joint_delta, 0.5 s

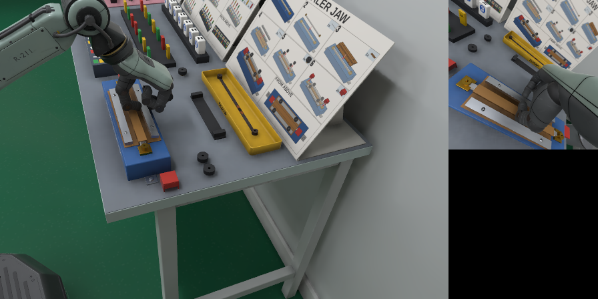R joints 7 9 106 -1 -87 4, 594 -43 849, -15 4 -99, 97 -18 -16, 3, tips 22 39 128, 24 69 131, 8 54 76, -13 51 67. Torso joints 667. Base. Camera 375 -690 1361, 42 60 -68, 86 -51 7

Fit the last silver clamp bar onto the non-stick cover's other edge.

R500499500500501500506t500495500i499504500m500500500r500500500 B500500500
